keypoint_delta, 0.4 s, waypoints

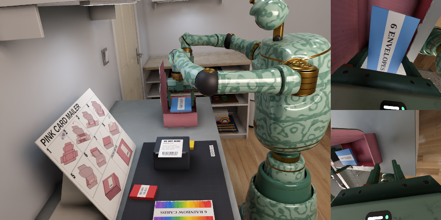R 85 395 1470, -11 89 -45, 7 46 89, 34. L 43 440 1156, 1 100 0, 100 -1 -8, 93. Base. Camera 546, -3 37 93, 100 7 0

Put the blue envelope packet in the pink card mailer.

R501499500500500499499500499 L502506561494500503503498501 B500500500
